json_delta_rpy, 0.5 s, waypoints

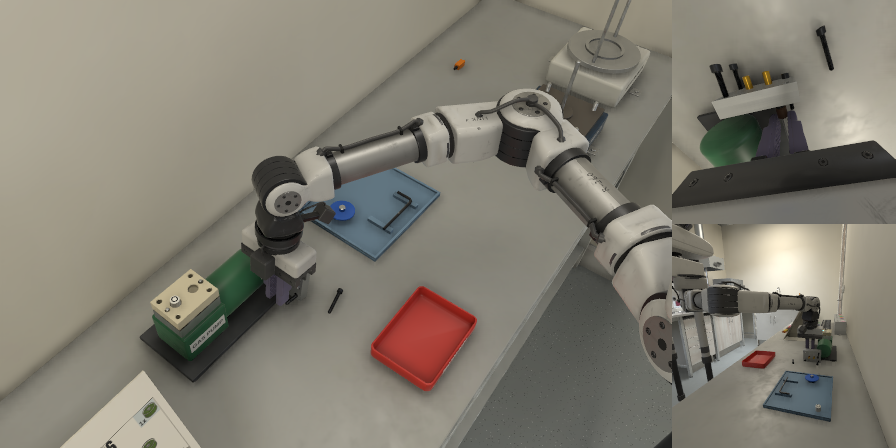R 767 96 37, 0 11 -99, -100 8 1, 12. Base. Camera 379 532 866, 36 -55 -75, -82 -57 3

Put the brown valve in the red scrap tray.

{"arm": {"position": {"x": 0.6, "y": 8.5, "z": 1.4}, "rotation": {"roll": 2.8, "pitch": -0.3, "yaw": 0.0}, "grip": 0.00}, "base": {"forward": -0.2, "left": 0.0, "turn_left": -0.1}}
